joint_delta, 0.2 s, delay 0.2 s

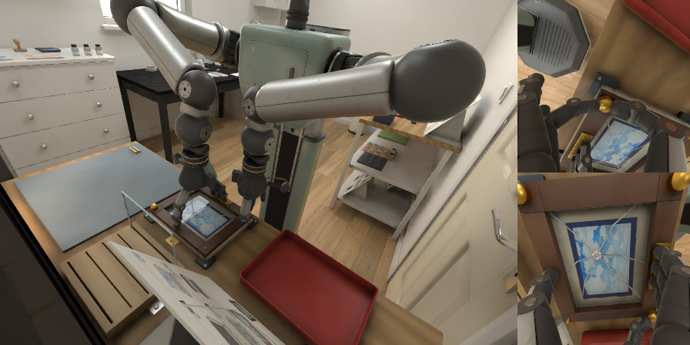R joints 106 4 -114 99 -65 14 4, 456 25 51, -3 -1 -100, -100 -1 3, 126, tips 0 -73 144, 23 72 146, 0 72 147, -23 72 146. L joints 104 32 -115 132 -69 -3 29, 373 131 37, 1 -1 -100, 92 39 0, 12, tips 0 17 128, 23 -82 144, 0 -12 130, -23 -82 143. Torso joints 690. Base. Camera 763 404 498, -69 -46 -56, -60 79 11

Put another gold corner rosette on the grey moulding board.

R492497494502505487503498t500500501i500497501m500498501r500497501 L513503511504492518503488t500487491i500503501m500522485r500504502 B500500500
